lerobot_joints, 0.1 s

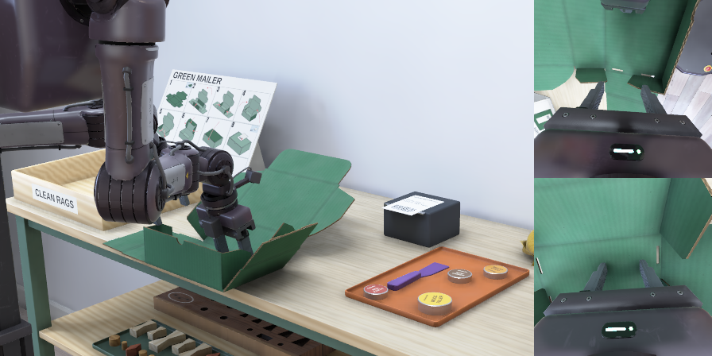R joints -6 0 -36 89 36 -69 1, 410 -45 17, 25 0 -97, -2 -100 0, 59. L joints -12 21 -31 115 -2 -81 -51, 382 117 96, 30 2 -95, -95 1 -30, 67. Torso joints 932. Base. Camera -669 -1228 631, 68 68 -27, 70 -71 -4
{"right_j1.pos": -5.6, "right_j2.pos": -0.5, "right_j3.pos": -35.7, "right_j4.pos": 89.0, "right_j5.pos": 36.0, "right_j6.pos": -69.1, "right_j7.pos": 0.8, "right_grip.pos": 54, "left_j1.pos": -11.5, "left_j2.pos": 21.3, "left_j3.pos": -31.1, "left_j4.pos": 114.9, "left_j5.pos": -2.0, "left_j6.pos": -80.6, "left_j7.pos": -51.3, "left_grip.pos": 61, "t1.pos": 932.1, "forward.pos": 0.0, "left.pos": 0.0, "turn_left.pos": 0.0}

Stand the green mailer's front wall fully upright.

{"right_j1.pos": -6.0, "right_j2.pos": -1.3, "right_j3.pos": -34.5, "right_j4.pos": 87.2, "right_j5.pos": 34.5, "right_j6.pos": -67.9, "right_j7.pos": 0.9, "right_grip.pos": 54, "left_j1.pos": -7.4, "left_j2.pos": 24.2, "left_j3.pos": -36.5, "left_j4.pos": 112.4, "left_j5.pos": 0.7, "left_j6.pos": -80.7, "left_j7.pos": -48.1, "left_grip.pos": 60, "t1.pos": 930.7, "forward.pos": 0.0, "left.pos": 0.0, "turn_left.pos": 0.0}
